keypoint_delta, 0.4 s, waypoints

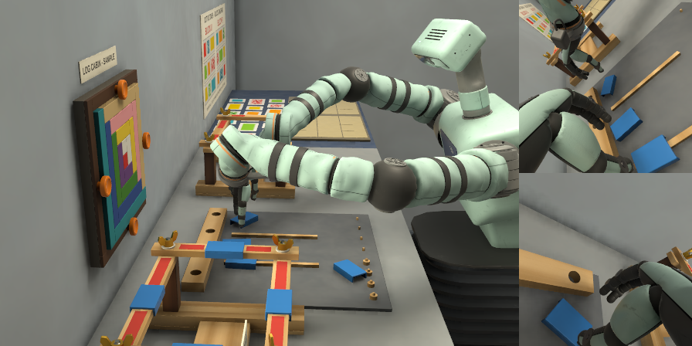R -40 537 1371, -1 100 0, -76 0 65, 48, tips 13 9 105, 18 70 106, 3 69 105. L -39 500 1149, 0 100 1, 6 1 -100, 48, tips 12 -9 104, 18 -69 105, 3 -69 105. Base. Camera 625, 0 33 94, 100 0 0

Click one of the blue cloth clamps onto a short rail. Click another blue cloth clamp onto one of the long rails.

R498534501505499497498500503t500500500i500500500m500500500 L499570500488500494514501502t500500500i500500500m500500500 B500500500
